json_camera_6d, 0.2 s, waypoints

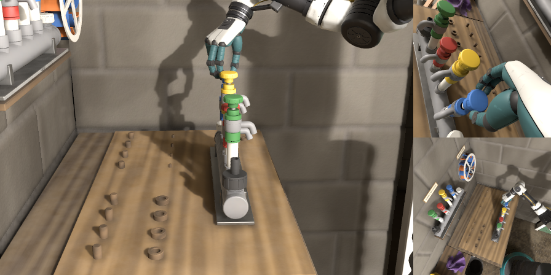R 50 -166 1339, -1 95 32, -68 23 -69, 35, tips 14 21 124, 23 71 125, 6 70 125, -10 43 56, -22 42 51. Base. Camera 552, 0 -94 -33
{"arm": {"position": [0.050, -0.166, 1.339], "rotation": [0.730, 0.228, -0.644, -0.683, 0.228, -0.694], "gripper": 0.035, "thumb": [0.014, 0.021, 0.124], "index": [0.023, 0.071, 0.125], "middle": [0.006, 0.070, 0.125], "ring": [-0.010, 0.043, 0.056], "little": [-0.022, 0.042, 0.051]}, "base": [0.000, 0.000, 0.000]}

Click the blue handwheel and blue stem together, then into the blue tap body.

{"arm": {"position": [0.049, -0.160, 1.341], "rotation": [0.730, 0.229, -0.644, -0.683, 0.225, -0.695], "gripper": 0.019, "thumb": [0.016, 0.039, 0.120], "index": [0.023, 0.061, 0.123], "middle": [0.006, 0.062, 0.122], "ring": [-0.010, 0.043, 0.055], "little": [-0.022, 0.042, 0.051]}, "base": [0.000, 0.000, 0.000]}
